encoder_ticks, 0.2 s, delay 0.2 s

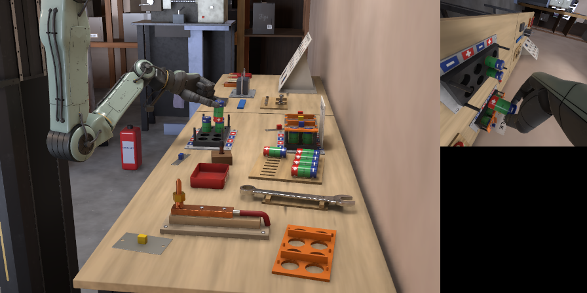R joints -84 -11 130 -42 -59 -37, 294 425 148, 91 12 -39, -13 99 0, 12, tips 20 35 148, 20 79 150, 8 54 76, -13 51 68. Torso joints 664. Base. Camera 916 -1054 513, -36 88 -31, 92 38 0
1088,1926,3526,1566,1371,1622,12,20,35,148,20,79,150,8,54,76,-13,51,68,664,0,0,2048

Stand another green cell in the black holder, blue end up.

1091,1903,3481,1546,1422,1683,0,22,55,142,23,60,144,8,54,76,-13,50,68,664,0,0,2048
